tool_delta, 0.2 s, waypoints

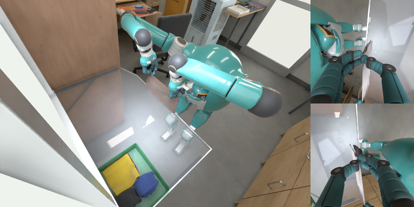R 44 546 655, 24 95 21, 73 -32 61, 0, tips 0 -4 145, 12 -3 144, -12 5 147. L 179 546 500, 24 95 20, -73 31 -61, 0, tips 0 5 142, 12 -8 145, -12 -7 145. Base. Camera 1574, 9 78 62, 99 -12 0

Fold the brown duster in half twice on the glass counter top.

R501500500500500500500t500520487i500489493m500480490 L501500500500500500500t500486493i500515493m500513494 B500500500
